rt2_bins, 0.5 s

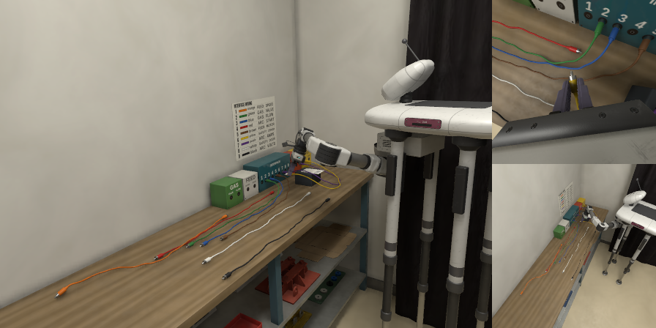R 682 218 119, 26 33 -91, 78 -63 0, 14. Base. Camera -655 1452 668, 79 -56 -26, -59 -80 -7

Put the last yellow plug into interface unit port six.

0 199 82 130 128 128 54 255 128 128 128
